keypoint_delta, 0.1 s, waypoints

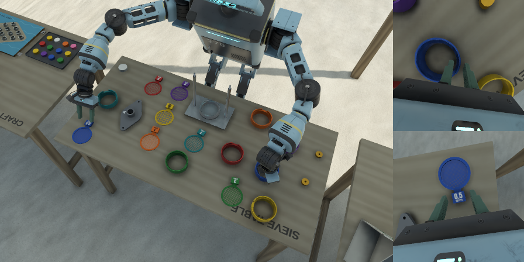R -529 1191 804, -16 88 -45, -95 0 33, 53. L 328 1195 499, 26 97 4, 15 0 -99, 24. Base. Camera 1241, 0 85 52, 100 -1 0

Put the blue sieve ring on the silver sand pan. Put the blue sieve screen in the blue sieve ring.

R504532500500501501500501501 L500523500500499500501499500 B500500500
